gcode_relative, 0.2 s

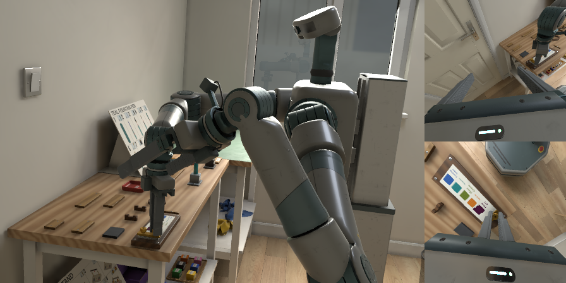R 464 227 823, 0 0 -100, -64 77 0, 17. L 391 522 1087, 76 -26 -59, -43 -89 -15, 128. Base. Camera 113 1365 1349, 18 -96 -22, -98 -19 7

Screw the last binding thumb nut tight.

T1 G91 G1 X0.0 Y0.0 Z0.0 A-0.1 B0.0 C-23.6 S0.0
